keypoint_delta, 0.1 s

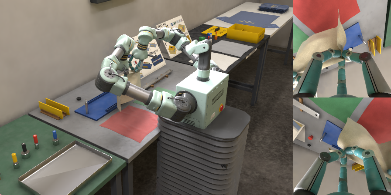R -64 765 1776, -25 95 17, -56 0 -83, 6, tips 0 1 144, 12 10 144, -11 11 144. L -168 765 1623, -26 95 17, -56 0 -83, 3, tips 0 8 144, 9 -6 143, -8 -6 142. Base. Camera 1822, 0 48 88, 100 0 0

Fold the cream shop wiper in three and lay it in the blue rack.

R462505529504499505497499495t500518487i479485485m522483483 L461504528498500495503500503t500483490i479513485m518512486
